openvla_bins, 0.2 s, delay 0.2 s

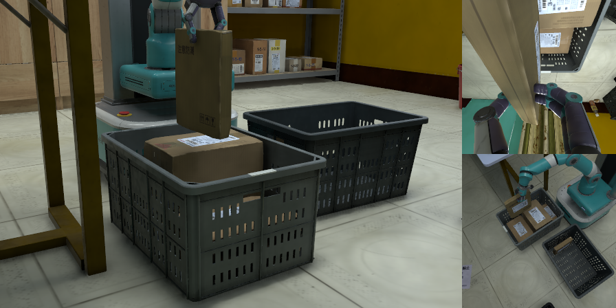R -46 -251 1062, 12 99 -6, 84 -7 54, 25, tips 0 -41 123, 10 -2 113, -10 -2 116. Camera 557, 1 -96 -28

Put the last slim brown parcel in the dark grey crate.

153 121 156 127 130 130 25 128 128 128 128 128 128 128 128 128
